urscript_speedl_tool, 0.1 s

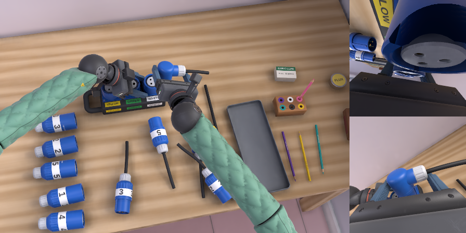R 47 1163 657, -21 38 90, 94 33 8, 88. L -41 1279 664, 67 73 12, -18 0 98, 54. Camera 1346, 5 92 40, 100 -5 0

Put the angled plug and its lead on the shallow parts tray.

speedl(in_tool([-0.021, 0.169, -0.073, -0.24, -0.55, 0.82]), a=5) # right
rq_move(72) # right
speedl(in_tool([0.002, -0.001, -0.010, 0.00, 0.00, 0.00]), a=5) # left
rq_move(153) # left
